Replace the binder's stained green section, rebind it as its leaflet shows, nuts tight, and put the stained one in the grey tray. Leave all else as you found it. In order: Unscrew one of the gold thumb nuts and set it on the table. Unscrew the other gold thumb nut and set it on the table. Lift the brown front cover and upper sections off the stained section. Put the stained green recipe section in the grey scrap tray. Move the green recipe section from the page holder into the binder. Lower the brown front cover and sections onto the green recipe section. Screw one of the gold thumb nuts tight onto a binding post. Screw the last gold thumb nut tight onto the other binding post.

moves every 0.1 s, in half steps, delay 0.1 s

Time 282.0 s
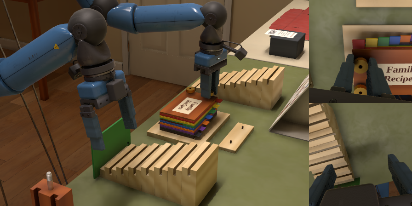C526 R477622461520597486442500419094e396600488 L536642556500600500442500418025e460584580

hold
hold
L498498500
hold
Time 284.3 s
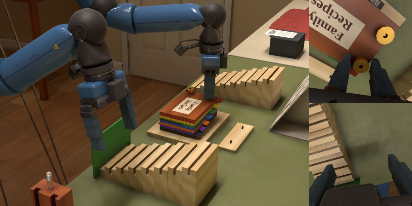C526 R477622461520597486442500419094e396600488 L536642556500600500521500598035e460585580

L498500500500618500500
L500500500500618500500
L500498500500616500500
L500498500500616500500
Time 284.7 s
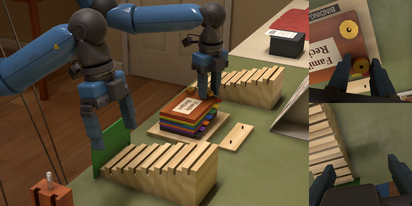C526 R477622461520597486442500419094e396600488 L536643556500600500589500545035e460585580

L500500500500616500500
L500500500500618500500
L500498500502618500500
L498498500502616500500
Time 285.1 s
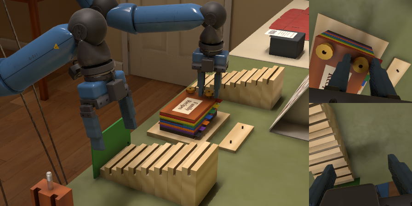C526 R477622461520597486442500419094e396600488 L536643556500600499591500458035e460585580

L498500500500608500482
L500500500500568500500
hold
hold
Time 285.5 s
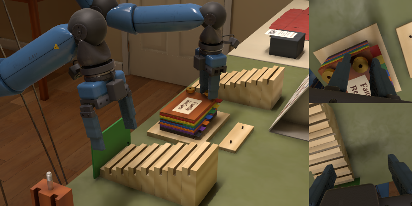C526 R477622461520597486442500419094e396600488 L536643556500600500539500408035e460585580

L498500500500500500500
hold
L500500500500492500500
L500500500500450500500
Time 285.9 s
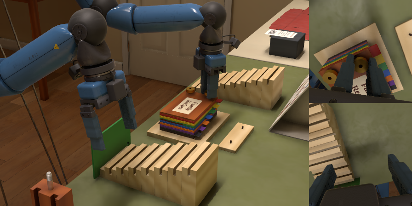C526 R477622461520597486442500419094e396600488 L536642556500600500538500407024e460585580

L500500500500406500490
L500500500500386500500
L500500500500384500500
L498500500500384500500
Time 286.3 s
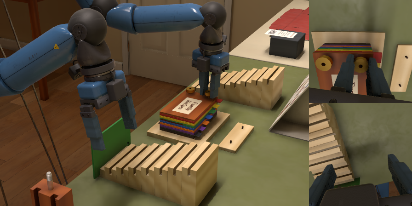C526 R477622461520597486442500419094e396600488 L536642556500600500584500445024e460585580

L498500500500382500500
L498500500500382500500
L498500500498384500500
L498500500498384500500
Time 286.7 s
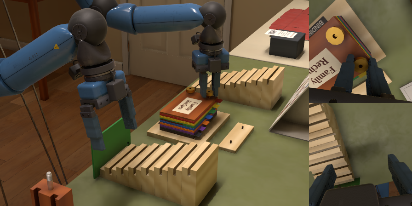C526 R477622461520597486442500419094e396600488 L536642556501600500595499531024e459585580

L498500500499382502500
L498500500500382502500
L498500499500384502500
L500500498498384500500
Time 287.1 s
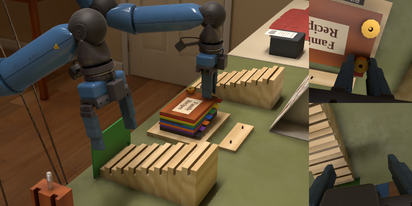C526 R477622461520597486442500419094e396600488 L536642556501600500535500594024e459585580

L500500500498384500500
L500500500498382500500
L500500500500382500500
L500498500500382500500
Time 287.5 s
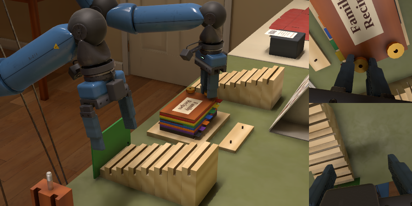C526 R477622461520597486442500419094e396600488 L536642556500600500449500586024e460585580

L500498498500384500500
L500498500500384500500
L500498500500382500500
L500498500500382500500
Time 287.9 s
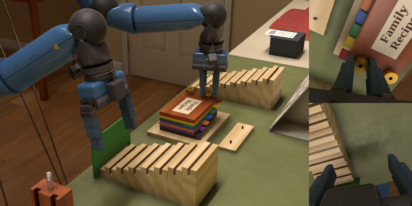C526 R477622461520597486442500419094e396600487 L536642556500600500401500514024e460585580

L500498500500384500500
L500498500502384500500
L500498500502392500500
L498496500500432498500
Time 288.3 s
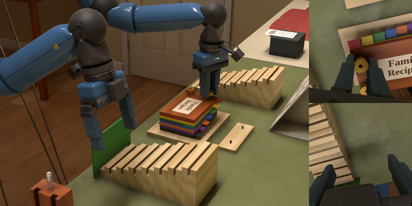C526 R477622461520597486442500419094e396600487 L536642556500600500428500431024e460584580

L498494500
hold
hold
hold
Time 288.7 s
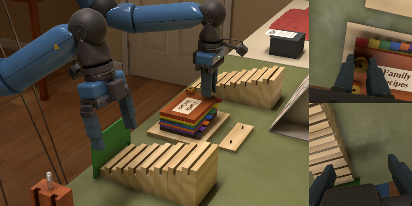C526 R477622461520597486442500419094e396600488 L536641556500600500451500413024e459585580

L506486515500536502500
L512476534500574500500
L517482547500592500500
L517496556500598500500
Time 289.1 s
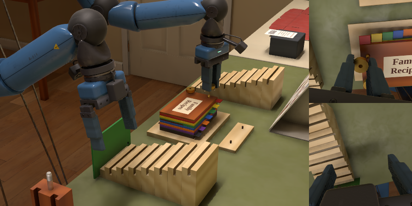C526 R477622461520597486442500419094e396600488 L538638561500600500423500436024e460585581

L518506557500600500500
L516514552500600500500
L516526539502602500500
L511538530502602500500
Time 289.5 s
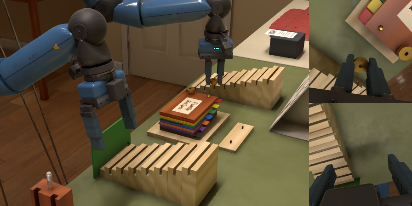C526 R477622461520597486442500419094e396600488 L542640573500600500400500507024e463584586

L509548519500602500500
L507556511500600500500
L504560507500600500500
L504558507500594498500
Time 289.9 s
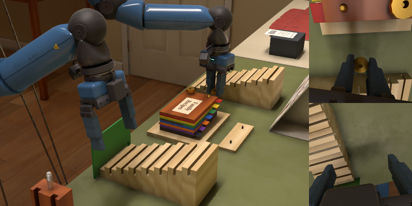C526 R477622461520597486442500419094e396600487 L544652577499600500434499575024e465582587

L503546505500566498500
L500534502500538500514
L500518500500516500511
hold
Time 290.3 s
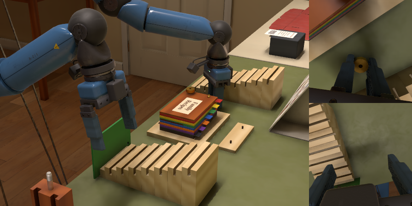C526 R477622461520597486442500419094e396600488 L544662578500600500472500596024e468580587

hold
L498498500500500500500
hold
L500500500
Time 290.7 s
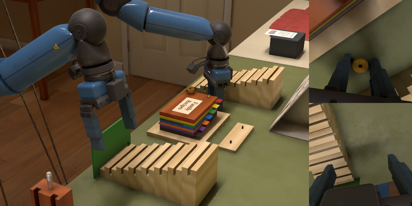C526 R477622461520597486442500419094e396600488 L544662577500600500473500596035e468580587

hold
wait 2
L498472500500534500500
L498448500500572500500
L496450499500594500500
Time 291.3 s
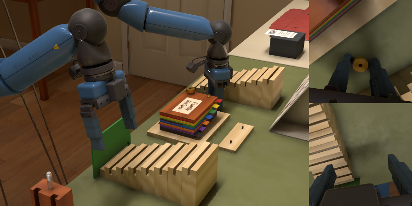C526 R477622461520597486442500419094e396600488 L544660577500600500483500599035e467580588

L494460499500608500500
L494462499500614500500
L493464497500614502500
L493464497500614502500
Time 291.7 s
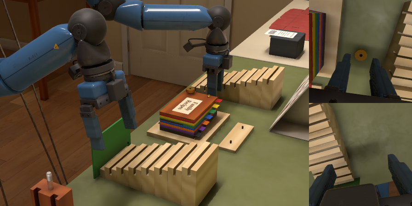C526 R477622461520597486442500419094e396600488 L543649577501600500558500581035e464583588

L491464498500614500500
L488468495500614500500
L486472493500614500500
L484476492500614500500
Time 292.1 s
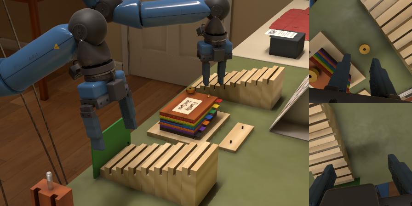C526 R477622461520597486442500419094e396600488 L541642577500600500600500508035e462584588

L483480488500614500500
L480484486500614500500
L476490485500614500500
L473494482500614502500
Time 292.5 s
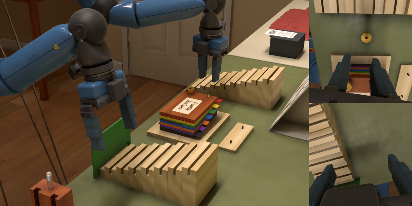C526 R477622461520597486442500419094e396600488 L537637574500600500570500428035e459586587

L468496477500606500500
L448498461500574500500
L433498452500536500500
L453500466
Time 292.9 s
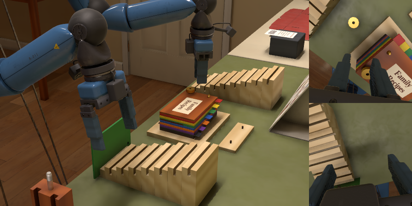C526 R477622461520597486442500419094e396600488 L527636567500600500500500400035e449592585

L483500490500502500500
hold
hold
hold
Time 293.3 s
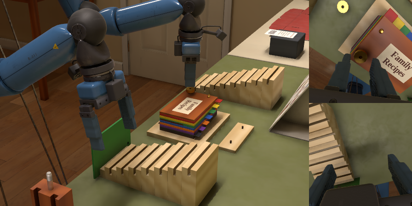C526 R477622461520597486442500419094e396600487 L523636564500600500497500400035e447592585

hold
L500516498
L501534498
L502534500
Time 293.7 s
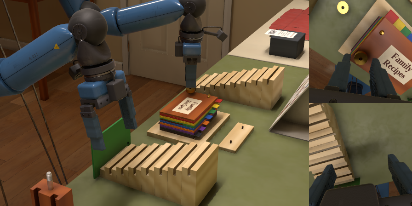C526 R477622461520597486442500419094e396600488 L523638564500600500497500400035e447592585

L502522500500500500482
L500510500
hold
hold
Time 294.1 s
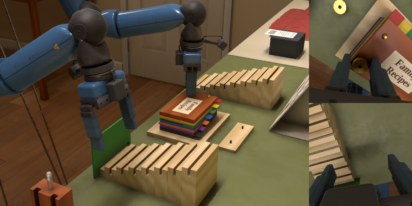C526 R477622461520597486442500419094e396600487 L524643564500600500497500400035e447592585

L500500500
hold
L500500500500492500500
L500500500500450500492
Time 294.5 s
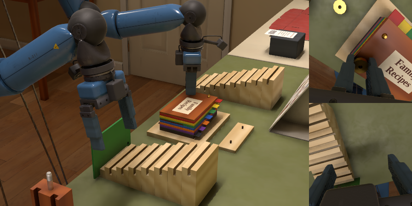C526 R477622461520597486442500419094e396600488 L523643564500600500497500400023e447592585

L500500500500404500500
L500500500500386500500
L500500500500384500500
L500500500500382500500
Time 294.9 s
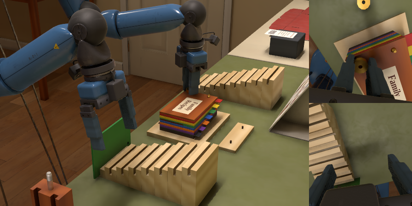C526 R477622461520597486442500419094e396600488 L523643564500600500554500416023e447592585

L500500500500382500500
L500500500500384500500
L500500500500384500500
L500500498500382500500
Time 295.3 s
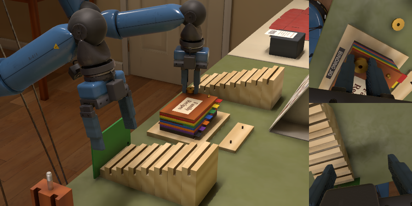C526 R477622461520597486442500419094e396600488 L523643564500600500599500490023e447592585

L500500498500382500500
L500500500500384500500
L500500500498384500500
L500500500498382500500
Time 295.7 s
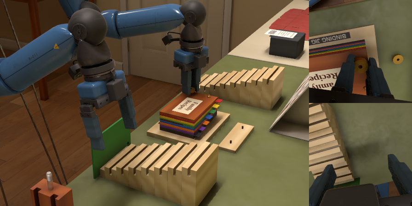C526 R477622461520597486442500419094e396600488 L523643564500600500570500571023e447592585

L500500498500382500500
L500500498500382500500
L500500500500384498500
L502500500500384498500
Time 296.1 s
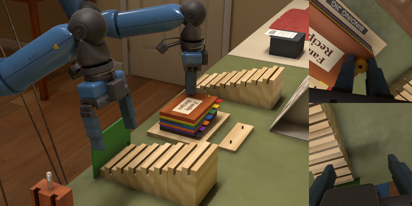C526 R477622461520597486442500419094e396600488 L523643564500600501488499599023e447592585

L502500500500382498500
L502500500500382498500
L502500500500384498500
L502500500500384498500
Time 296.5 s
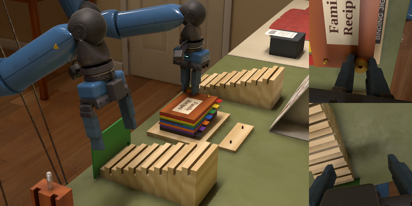C526 R477622461520597486442500419094e396600487 L523643564500600501415499553023e447592585

L502500500500384498500
L500500500500382498500
L500500500500382498500
L500500500500382498500
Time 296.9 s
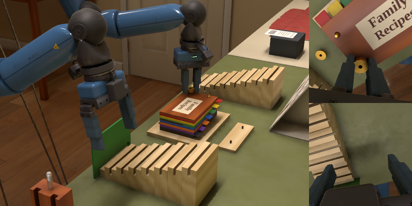C526 R477622461520597486442500419094e396600487 L523643564500600500406500467023e447592585

L500500500500390500515
L500500500500432500512
hold
hold
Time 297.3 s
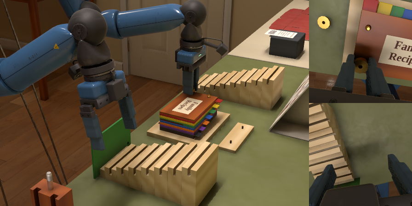C526 R477622461520597486442500419094e396600488 L523643564500600500453500412026e447592585

hold
L500500500500500500500
hold
hold
L500498500
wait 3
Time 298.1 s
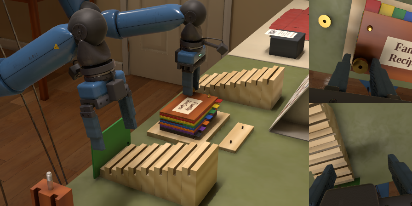C526 R477622461520597486442500419094e396600488 L524643564500600500454500411035e447592585

L500500500500550500500
L500500500500600500500
L498500500500616500500
L498500500500616500500
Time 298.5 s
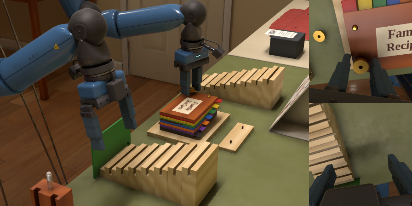C526 R477622461520597486442500419094e396600488 L524643564500600500418500443035e447592585

L500500500500616500500
L500500500500618500500
L500498500500618500500
L498498500500618500500
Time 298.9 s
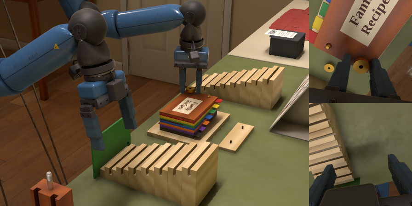C526 R477622461520597486442500419094e396600488 L523643564500600500404500529035e447592585

L498500500500616500500
L500500500500616500500
L500500500500618502500
L500500500500618502500
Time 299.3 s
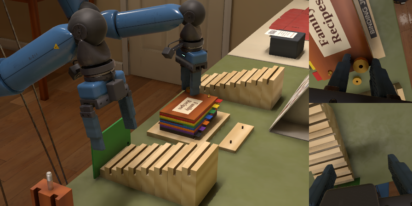C526 R477622461520597486442500419094e396600488 L523643564500600500463500593035e446593585

L500500500500616500500
L500500500500616500500
L498500500500616500500
L498498500500618500500
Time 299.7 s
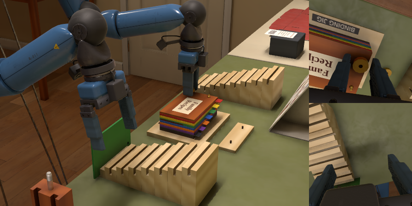C526 R477622461520597486442500419094e396600488 L523643564500600500549500587035e447592585

L498498500500618500500
L500500500500616500500
L500500500500616500500
L500500500500618500500
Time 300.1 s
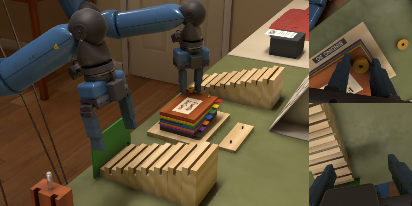C526 R477622461520597486442500419094e396600488 L523643564500600500599500516035e447593585

L500500500500618500500
L500500500500616500500
L500498500500616500500
L498498500500610500482
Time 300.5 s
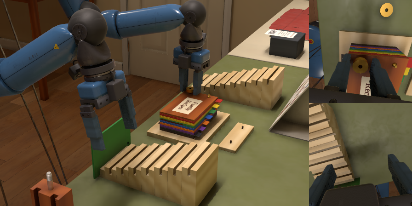C526 R477622461520597486442500419094e396600488 L523643564500600500574500433035e447592585

L498500499500568500500
hold
L500500500
hold
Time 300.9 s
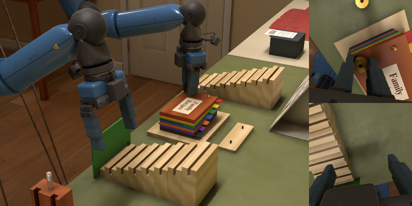C526 R477622461520597486442500419094e396600488 L523643564500600500541500409024e447593585

hold
L500500500500492500500
L500500500500450500490
L500500500500406498500
L500498500500388498500
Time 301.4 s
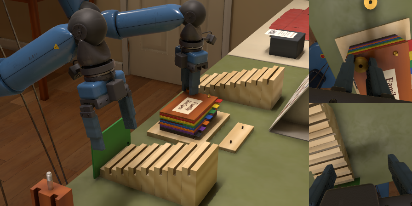C526 R477622461520597486442500419094e396600488 L523643564500600500563500423024e447592585

L500498500500384500500
L500498500500382500500
L500498500500382500500
L500500500500384500500
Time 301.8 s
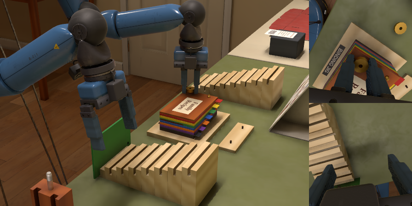C526 R477622461520597486442500419094e396600487 L523643564500600500600500501024e446593585

L498500500500384502500
L498500500500384500500
L498500500500382500500
L498500500498382500500
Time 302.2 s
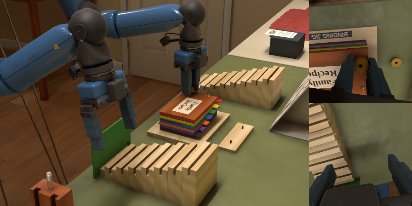C526 R477622461520597486442500419094e396600488 L523643564501600500562499578024e446593585

L498500500498384500500
L498500500500384500500
L500500500500382502500
L500500500499382502500
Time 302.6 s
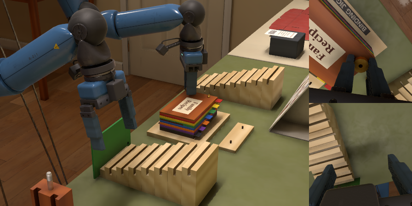C526 R477622461520597486442500419094e396600488 L523643564501600500478500597024e446593585

L498500500500382500500
L498500500500384500500
L498500500500384500500
L498500500500382500500
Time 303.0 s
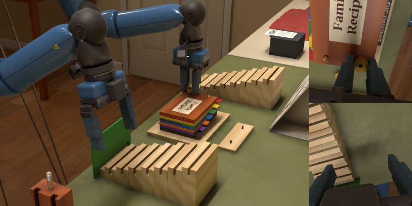C526 R477622461520597486442500419094e396600488 L523643564500600500410500543024e446593585

L498500499500382500500
L500500498500382500500
L500500500500384502500
L500500500498384500500
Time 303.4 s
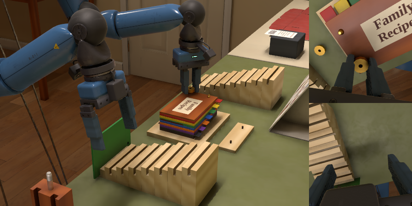C526 R477622461520597486442500419094e396600488 L523643564501600501410501456024e446593585

L500500500498390500514
L500500498500432500511
hold
hold
